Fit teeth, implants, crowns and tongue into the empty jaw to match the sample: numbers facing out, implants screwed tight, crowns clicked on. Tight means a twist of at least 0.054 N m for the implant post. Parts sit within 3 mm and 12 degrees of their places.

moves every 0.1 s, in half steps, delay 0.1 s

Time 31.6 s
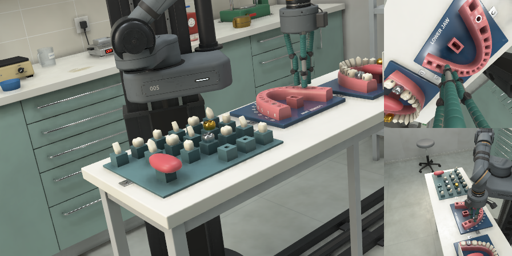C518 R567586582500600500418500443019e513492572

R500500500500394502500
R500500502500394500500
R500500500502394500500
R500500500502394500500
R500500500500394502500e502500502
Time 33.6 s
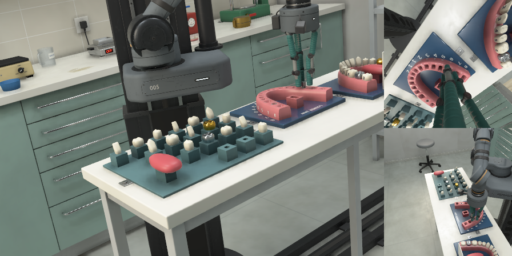C518 R567586582500600500585500553019e517484571

hold
hold
R498500500500500500497
R498500500500506500500
R498500500498544500500e494510502
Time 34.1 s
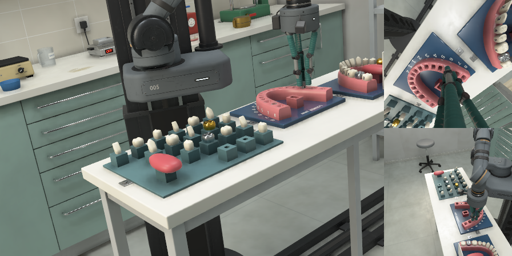C518 R567586582500600500585500553011e517484571

R498500500498584500500
R498500500500604500500
R498500500500608500500
R498500500500606500500
R498500500500606500500
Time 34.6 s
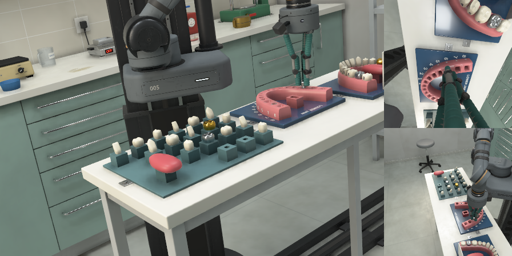C518 R567586582500600500599500483011e516486571

R498500500500606500500
R498500500498606500500
R498500500498606500500
R498500500500608500500e494512500
R498500500500606500500
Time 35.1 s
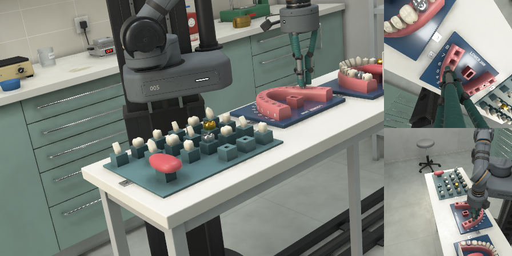C518 R567586582500600500529500404011e515489571

R498502500500606500500
R498502500498606500500
R498502500498604500500
R498500500500606500500e494518502
R498500500500608500500
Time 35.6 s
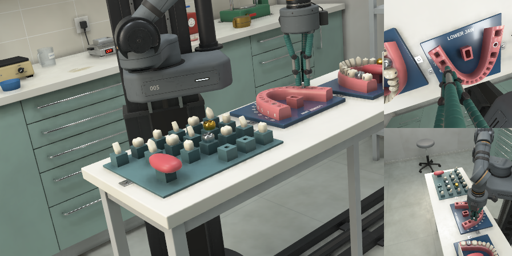C518 R567586582500600500435500424011e514492572

R498502500498606500500
R498502500498606500500
R498502500498606500500
R498502500498606500500
R498502500498606500500
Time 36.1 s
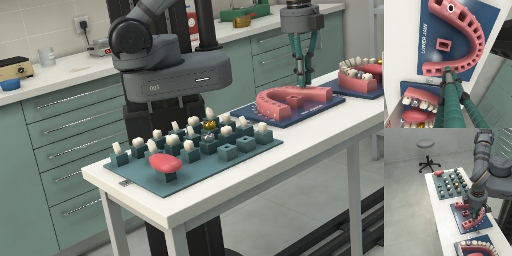C518 R567586582499600500400499505011e513494572

R498502500498606500500
R498502500498606500500
R498502500498606500500
R498502500500606500500e494522504
R498502500500598500500
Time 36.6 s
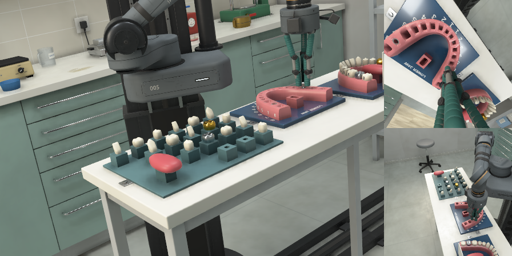C518 R567587582500600500451500587011e512497573

R498502500498560500500
R500500500498522500500
hold
hold
R500500500500498500508
